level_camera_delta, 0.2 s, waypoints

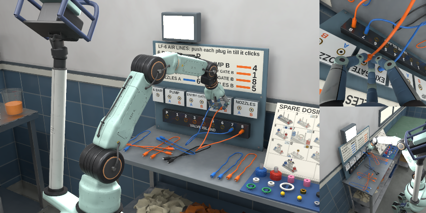R 264 596 1720, 30 85 44, -83 1 56, 5, tips 0 -22 145, 2 1 147, -7 0 149. Base. Camera 1677, -1 32 95, 100 3 0

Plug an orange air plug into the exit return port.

R504498504499497501525t500522489i470483472m537482467 B500500500
